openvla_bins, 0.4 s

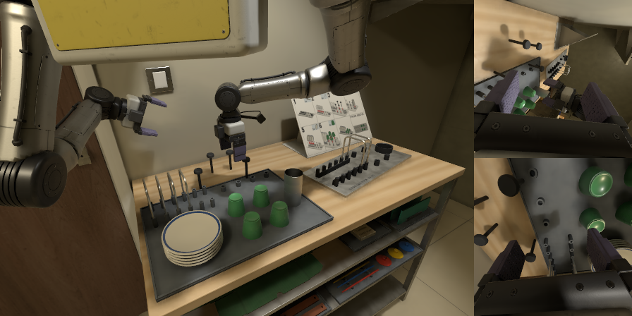R -15 -23 738, 7 89 45, 44 38 -81, 94. L -268 -133 768, 78 15 61, 39 -88 -29, 94. Base. Camera 474, -6 -89 -45

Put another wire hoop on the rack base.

122 130 127 128 128 130 255 128 128 128 128 128 128 255 128 128 128
